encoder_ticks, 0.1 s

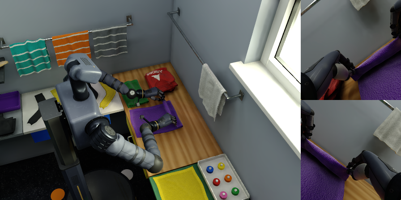R joints 43 22 -89 94 -40 -70 100, 579 -15 874, 70 5 -71, 71 6 70, 0, tips 15 41 124, 22 53 126, 2 49 126, -13 47 121, -28 49 109. L joints 39 50 -76 94 -59 -31 122, 611 186 873, 66 -23 -72, -68 23 -70, 0, tips 15 -38 125, 21 -52 126, 4 -52 126, -12 -47 121, -28 -49 109. Torso joints 748. Base. Camera -101 -1083 2397, 30 62 -73, 90 -44 -1
2540,2304,1038,3115,1589,1248,3190,0,15,41,124,22,53,126,2,49,126,-13,47,121,-28,49,109,2488,2615,1179,3114,1373,1699,3438,0,15,-38,125,21,-52,126,4,-52,126,-12,-47,121,-28,-49,109,748,0,0,2048

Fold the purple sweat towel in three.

2505,2299,1018,3096,1497,1231,3240,0,21,78,102,19,29,114,6,37,119,-13,47,121,-28,49,109,2429,2610,1201,3095,1208,1664,3559,0,21,-78,102,19,-28,114,5,-40,119,-12,-48,122,-28,-50,109,748,0,0,2048
